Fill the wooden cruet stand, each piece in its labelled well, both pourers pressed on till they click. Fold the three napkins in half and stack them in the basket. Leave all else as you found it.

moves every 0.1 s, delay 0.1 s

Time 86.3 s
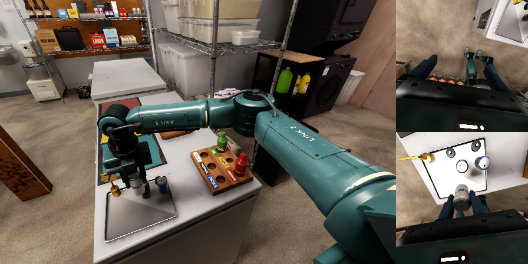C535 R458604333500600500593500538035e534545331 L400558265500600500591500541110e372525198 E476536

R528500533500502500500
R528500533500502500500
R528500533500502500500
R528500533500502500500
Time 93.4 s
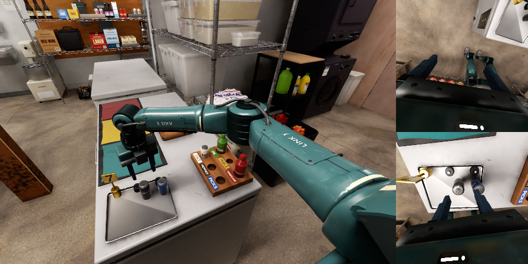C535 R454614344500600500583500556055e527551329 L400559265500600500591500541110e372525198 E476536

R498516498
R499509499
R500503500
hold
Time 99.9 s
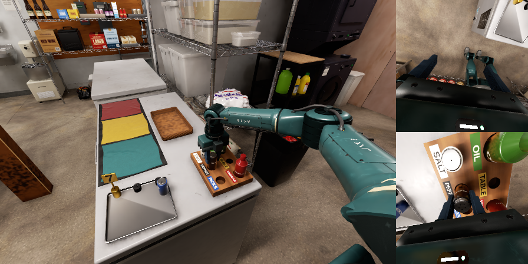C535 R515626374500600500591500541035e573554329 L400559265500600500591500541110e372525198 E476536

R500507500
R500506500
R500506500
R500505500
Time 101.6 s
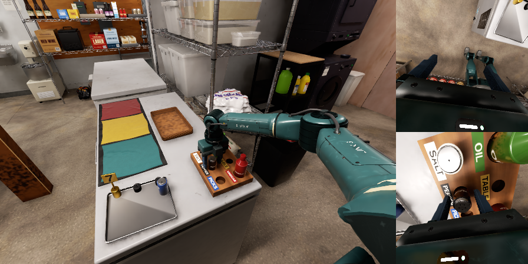C535 R515629374500600500591500541055e572556329 L400559265500600500591500541110e372525198 E476536

R499468500
R497463499
R488464495
R479471489e492485504
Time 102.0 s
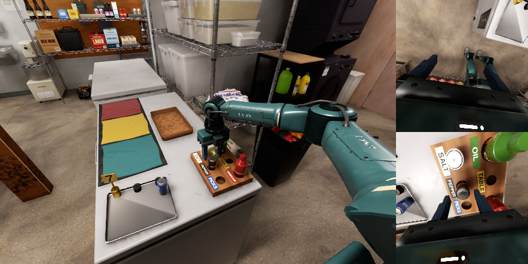C535 R512615373500600500591500541055e574550330 L400559265500600500591500541110e372525198 E476536

R470483484500500500500
R465494481
R462500479
R462501479
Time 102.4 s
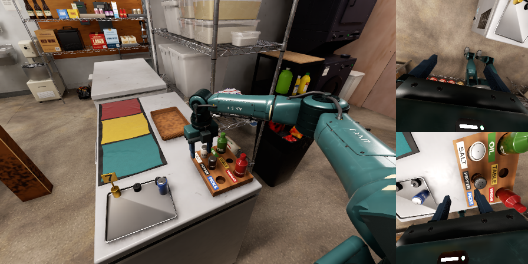C535 R499610366500600500591500541055e566547332 L400559265500600500591500541110e372525198 E476536

R462500479
R463500480
R463500480
R463501480
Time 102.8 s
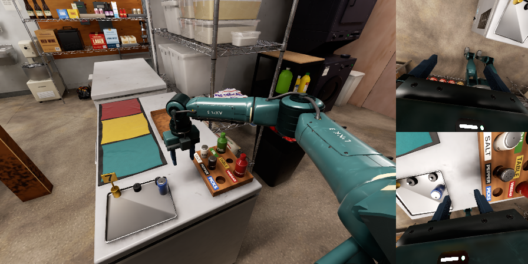C535 R483610357500600500591500541055e554548333 L400559265500600500591500541110e372525198 E476536

R462502479
R464506480
R474514486
R485522492
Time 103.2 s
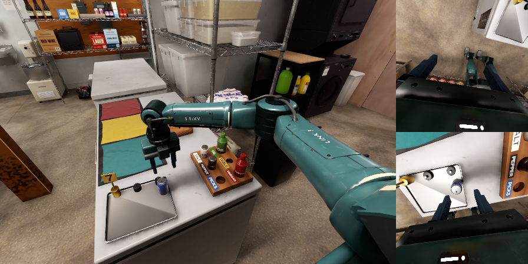C535 R469613349500600500591500541055e542550333 L400559265500600500591500541110e372525198 E476536

R494522497
R498516499
R500508500
R501503500
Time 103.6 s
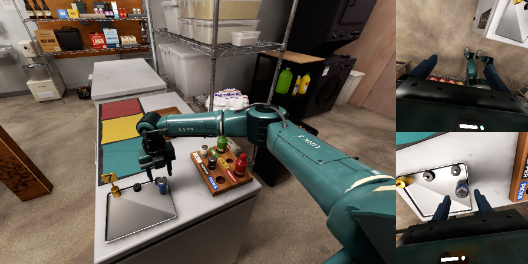C535 R467620348500600500591500541055e540554332 L400559265500600500591500541110e372525198 E476536

hold
hold
R500509500
R500517500
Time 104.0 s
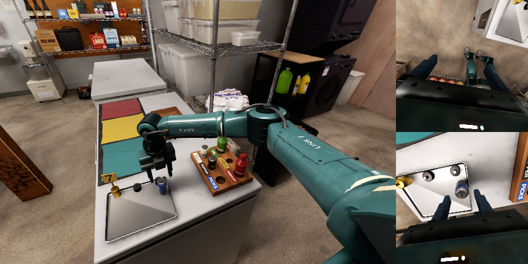C535 R468621348500600500591500541055e540554332 L400559265500600500591500541110e372525198 E476536

R500521500
R500520501
R500518501
R500513500
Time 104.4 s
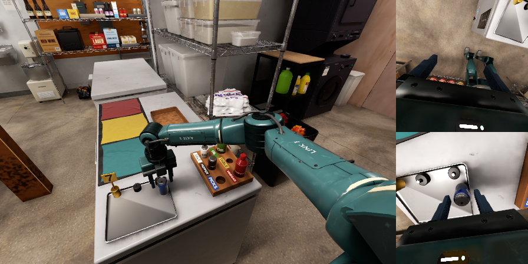C535 R468629348500600500591500541055e539558331 L400559265500600500591500541110e372525198 E476536

R500507500
hold
R500500500
hold
R500500500500500500493
hold
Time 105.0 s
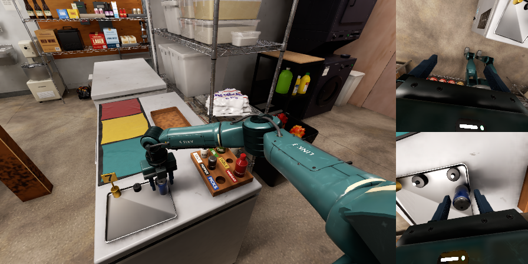C535 R468631348500600500591500541055e539559330 L400559265500600500591500541110e372525198 E476536

R500500500500500500493
R500500500500500500493
hold
R500500500500500500493
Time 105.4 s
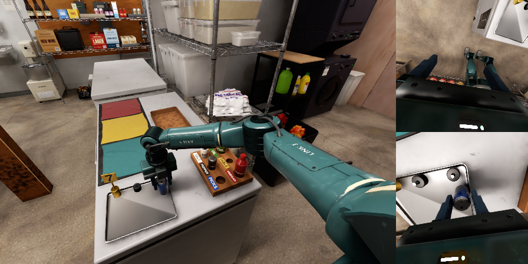C535 R468631348500600500591500541041e539559330 L400559265500600500591500541110e372525198 E476536

hold
R500500500500500500493
hold
R500500500500500500493
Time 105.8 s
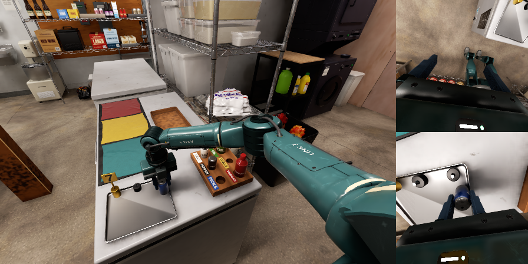C535 R468631348500600500591500541035e539559330 L400559265500600500591500541110e372525198 E476536

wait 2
R500491500
R500482500
R500472500
R502467500
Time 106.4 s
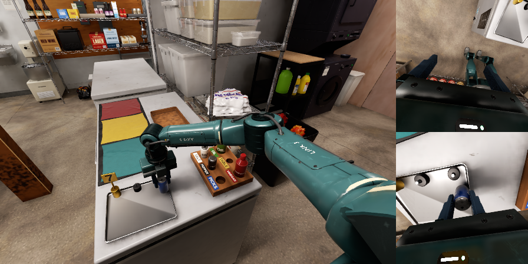C535 R468627348500600500591500541035e540556331 L400559265500600500591500541110e372525198 E476536

R510467502
R520474503
R529485504
R535494505
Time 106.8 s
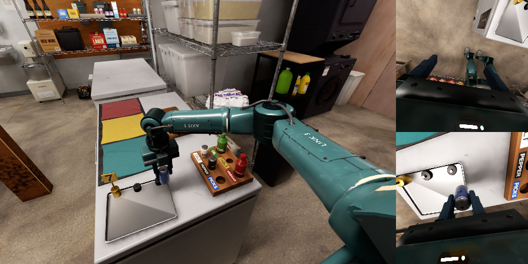C535 R473614349500600500591500541035e549550333 L400559265500600500591500541110e372525198 E476536

R537499506
R537500506
R537500505
R537501505
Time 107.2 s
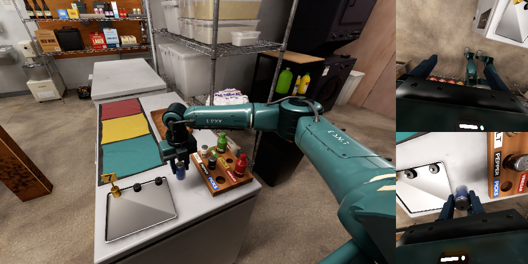C535 R489613352500600500591500541035e563550332 L400559265500600500591500541110e372525198 E476536

R537500506
R537500506
R537500506
R537501506
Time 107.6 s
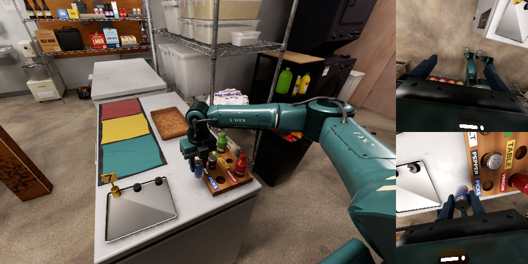C535 R504614354500600500591500541035e577549329 L400559265500600500591500541110e372525198 E476536

R537502506e528496489
R535504505e525497489
R526511504e518501491
R516518502e509504495
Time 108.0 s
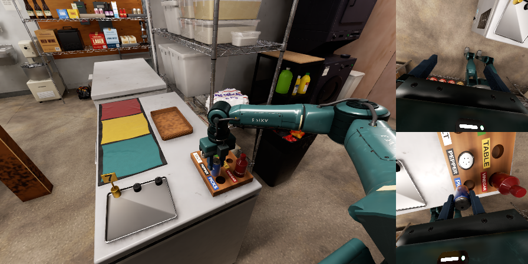C535 R519615357500600500591500541035e587548325 L400559265500600500591500541110e372525198 E476536

R507519501
R502515501
R500508500
hold
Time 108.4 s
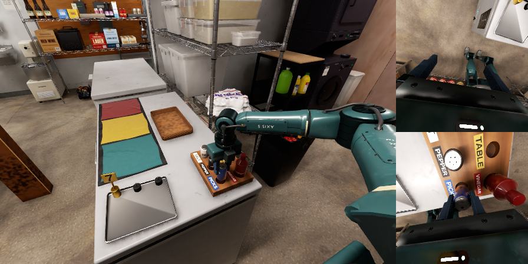C535 R522622357500600500591500541035e588550324 L400559265500600500591500541110e372525198 E476536

hold
R500501500
R500503500
R500506500
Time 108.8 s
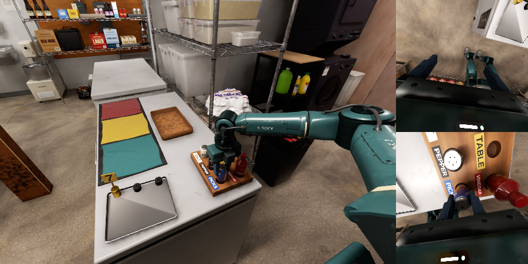C535 R522623357500600500591500541035e588550324 L400559265500600500591500541110e372525198 E476536

R500508500
R500508500
R500508500
R500508500
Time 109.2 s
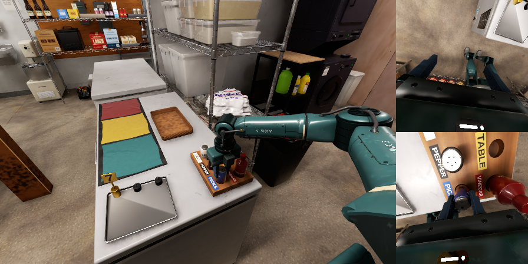C535 R522626357500600500591500541035e587552324 L400559265500600500591500541110e372525198 E476536

R500508500
R500507500
R500506500
R500505500
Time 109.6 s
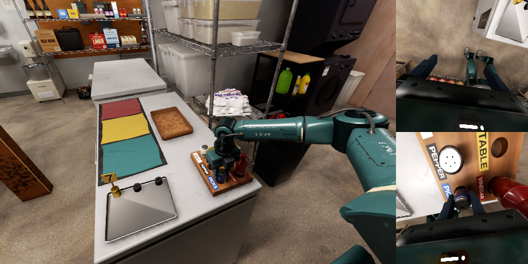C535 R522629357500600500591500541035e587553324 L400559265500600500591500541110e372525198 E476536

R500503500
hold
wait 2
R500500500500500500523
hold
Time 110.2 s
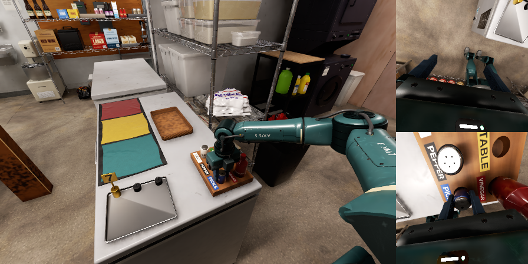C535 R522630357500600500591500541035e587553324 L400559265500600500591500541110e372525198 E476536

hold
hold
hold
hold
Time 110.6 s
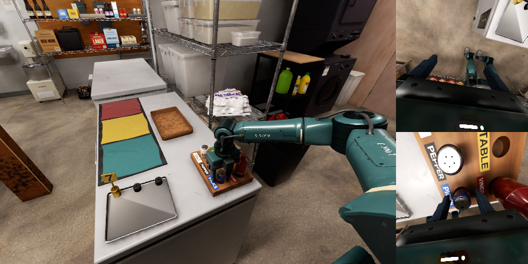C535 R522630357500600500591500541058e587553324 L400559265500600500591500541110e372525198 E476536

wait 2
R500490500500500500506
R500478500
R499465501
R499458500
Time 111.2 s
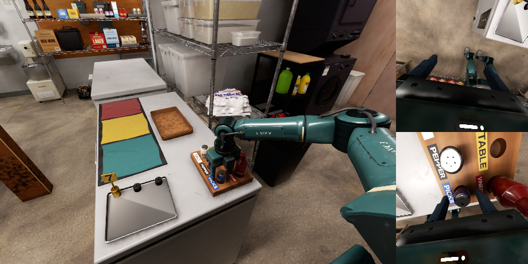C535 R522624357500600500591500541064e588550324 L400559265500600500591500541110e372525198 E476536

R495456499
R488460497
R475471495499501500500
R464484492499502500500
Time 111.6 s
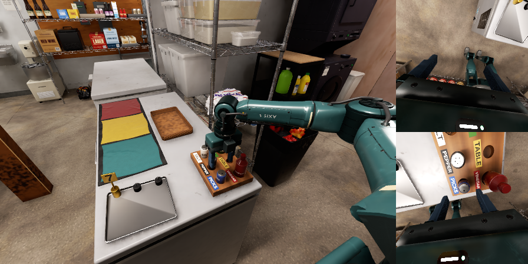C535 R519607357500600500591500541064e586545326 L400559265500600500591500541110e372525198 E476536

R457494490500502500500e468495514
R455500490500502500500
R455501490500502500500
R455502490500502500500
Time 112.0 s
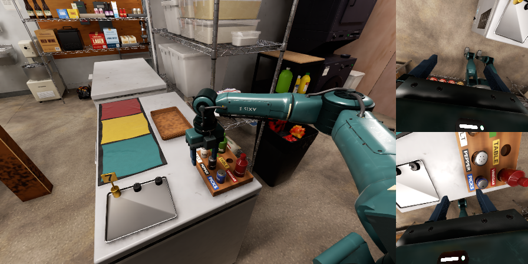C535 R501604352500600500592500538064e571544331 L400559265500600500591500541110e372525198 E476536

R456502490500502500500
R455502490
R455501490500502501500
R455501490
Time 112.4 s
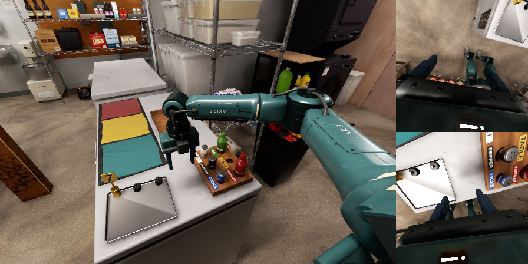C535 R482605348501600499593500536064e554545333 L400559265500600500591500541110e372525198 E476536

R455501490501502500500
R455501490501502500500
R455501490
R455502490500501501500
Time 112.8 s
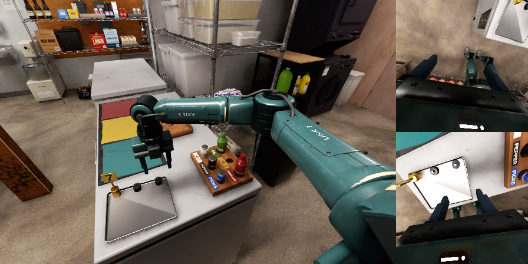C535 R463605343501600500594500533064e535546332 L400559265500600500591500541110e372525198 E476536

R455502490500502501500
R456501490
R460500491501502500500
R465501493
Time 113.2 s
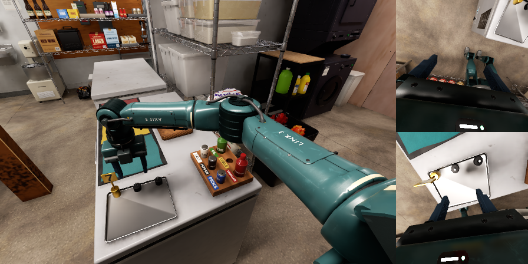C535 R444606339500600499595500531064e517547325 L400559265500600500591500541110e372525198 E476536

R473501495
R482501496
R491500498
R497500500500501501500
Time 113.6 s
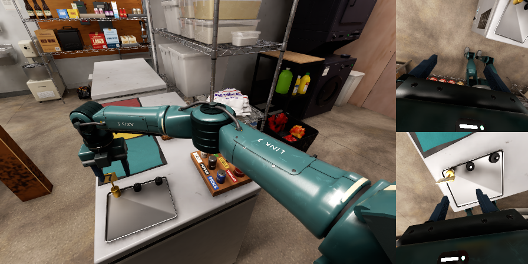C535 R434606336501600500595500530064e507547319 L400559265500600500591500541110e372525198 E476536

hold
R500500500500500500500
hold
hold
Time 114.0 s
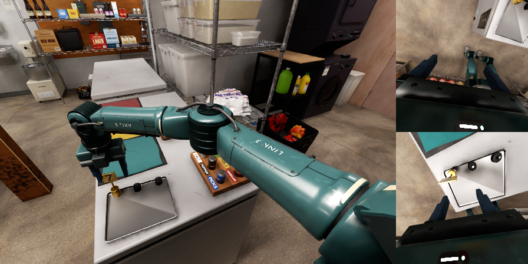C535 R434606336500600500596500529064e507547319 L400559265500600500591500541110e372525198 E476536

B508504500
B520510500
B528514500
B525513500
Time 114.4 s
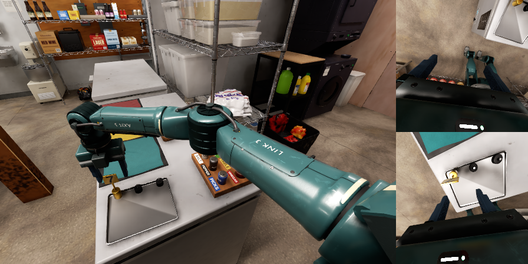C535 R434606337500600500596500530064e505547321 L400558265500600500591500541110e370525200 E476536

B513507500
hold
hold
hold
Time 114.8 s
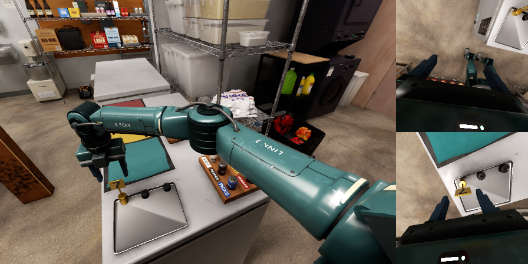C535 R434606337500600500596500530064e507547319 L400558265500600500591500541110e372525198 E476536

hold
hold
hold
R500507500
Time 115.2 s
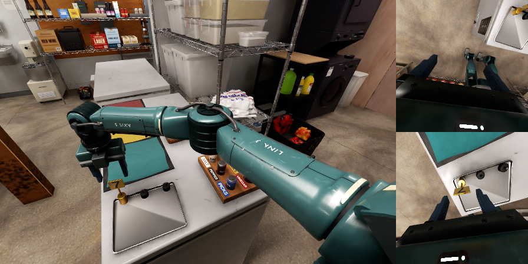C535 R434606337500600500596500530064e507547319 L400559265500600500591500541110e372525198 E476536

R500514500
R500518500
R501518500
R501518500
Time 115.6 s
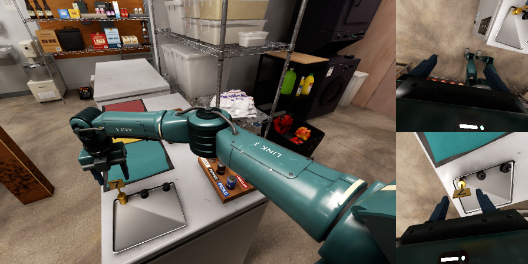C535 R434612337500600500596500529064e507550319 L400559265500600500591500541110e372525198 E476536

R500516500
R500514500
R500511500
hold
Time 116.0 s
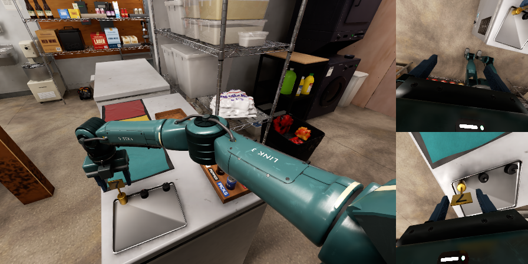C535 R434618337500600500596500529064e506553318 L400559265500600500591500541110e372525198 E476536

R500502500500501500500
hold
hold
R500500500500500500494
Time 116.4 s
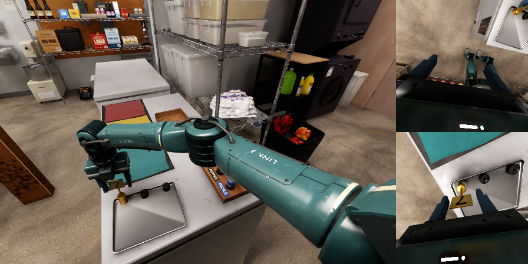C535 R434619337500600500596500529064e506554318 L400559265500600500591500541110e372525198 E476536

hold
R500500500500500500494
R500500500500500500494
R500500500500500500494
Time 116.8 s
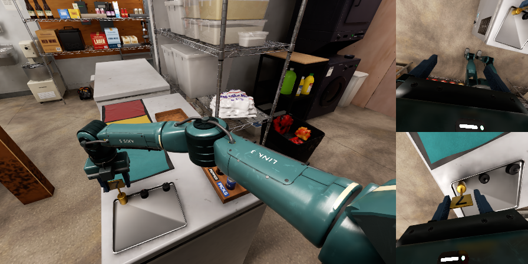C535 R434619337500600500596500529052e506554318 L400559265500600500591500541110e372525198 E476536

R500500500500500500494
R500500500500500500494
R500500500500500500494
hold
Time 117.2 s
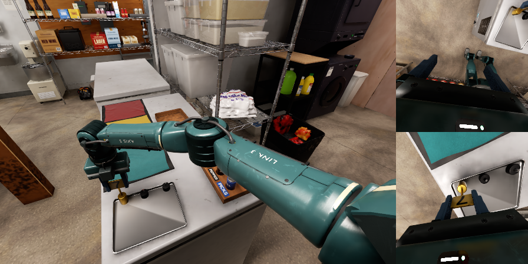C535 R434619337500600500596500529044e506554318 L400559265500600500591500541110e372525198 E476536

hold
R500500500500500500494
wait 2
R500491500
R500480500
R500468500
R500461500
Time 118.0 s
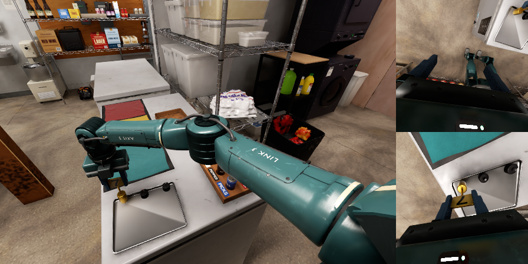C535 R434614337500600500596500529044e507550319 L400559265500600500591500541110e372525198 E476536

R501458500
R503460501
R513467505
R525477509500501500500
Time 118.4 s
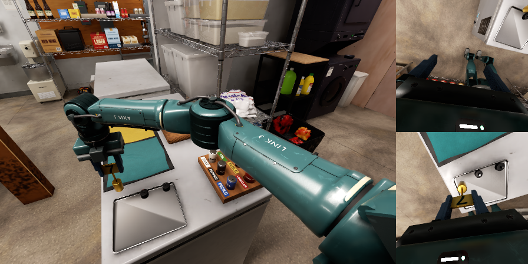C535 R435597337500600500596500529044e510541321 L400559265500600500591500541110e372525198 E476536

R534487512
R538496513500502500500
R538499514
R539500513499502500500
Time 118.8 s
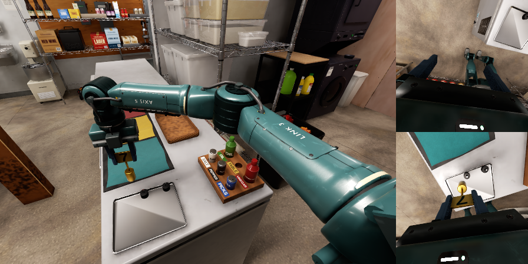C535 R449592342500600501596500527044e526540329 L400559265500600500591500541110e372525198 E476536

R540500513499502500500
R539500514500502499500
R539500514500502499500
R539500514
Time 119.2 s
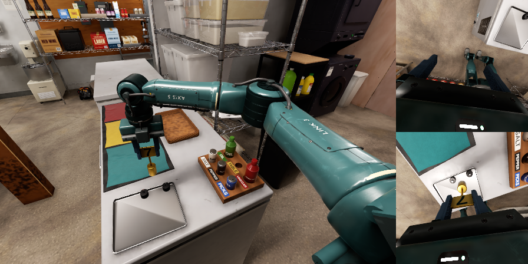C535 R466592348500600500597500524044e542540333 L400559265500600500591500541110e372525198 E476536

R539500513500502500500
R539500514500502500500
R539500514500502500500
R540500514
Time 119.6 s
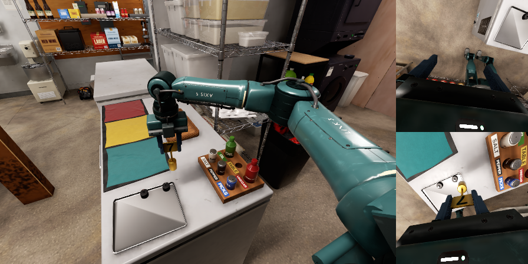C535 R482592354499600501598500521044e557541333 L400559265500600500591500541110e372525198 E476536

R540500514500502499500
R539500514
R538500513499502500500
R539499513500502500500
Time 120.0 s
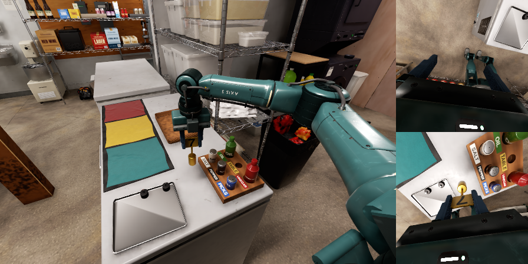C535 R499592360500600501598500519044e570541331 L400559265500600500591500541110e372525198 E476536

R540499514500502500500
R539500514500502500500
R539500513500502500500
R539500514500502499500
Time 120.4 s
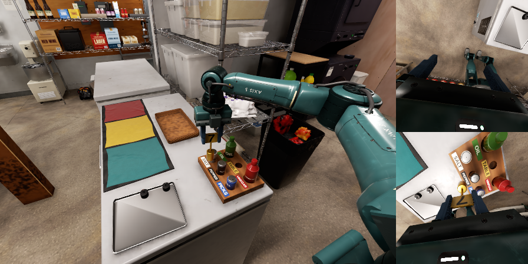C535 R515592366500600500599500516044e582541327 L400559265500600500591500541110e372525198 E476536

R540499514500502499500
R539500513500502500500
R539501513500502500500
R537505513500502500500
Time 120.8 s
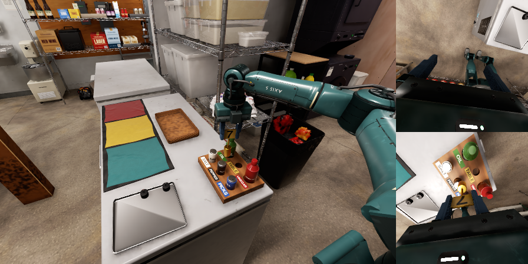C535 R532592372500600500599500513044e591542323 L400559265500600500591500541110e372525198 E476536

R530516511
R520527507
R510533503500501499500
R503531501e500505500
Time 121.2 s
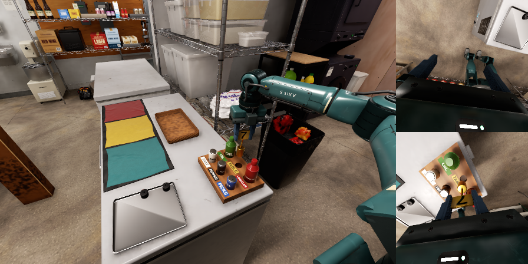C535 R543601376500600500599500512044e594545321 L400559265500600500591500541110e372525198 E476536

R500524500e499505500
R500515500e499505500
R499508500e500503499
R500503500
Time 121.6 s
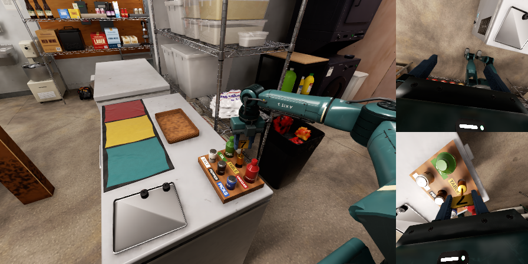C535 R543610376500600500599500511044e594547321 L400559265500600500591500541110e372525198 E476536

hold
hold
hold
R500501500
R500503500
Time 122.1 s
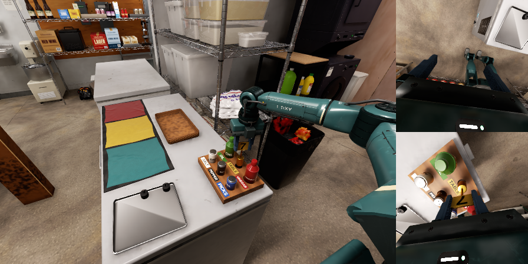C535 R543611376500600500599500511044e594547321 L400559265500600500591500541110e372525198 E476536

R500505500
R500506500
R500506500
R500506500
